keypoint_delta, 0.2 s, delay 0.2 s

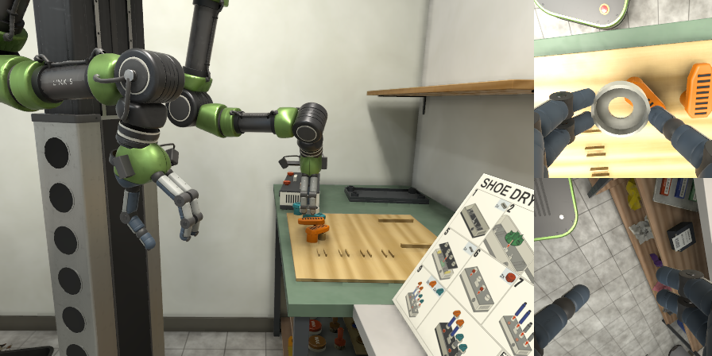R -150 205 545, 35 93 -12, 88 -37 -31, 60, tips 0 -39 145, 12 38 146, -12 38 146. L 119 277 972, 0 100 -1, 19 1 98, 46, tips 0 31 145, 12 -33 147, -12 -32 147. Base. Camera 396, 0 21 98, 100 -1 0

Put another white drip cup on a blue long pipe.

R500500500496502501504498498t500500500i500500500m500500500 L514458610486499491514500518t500493499i500506499m500506499 B500500500
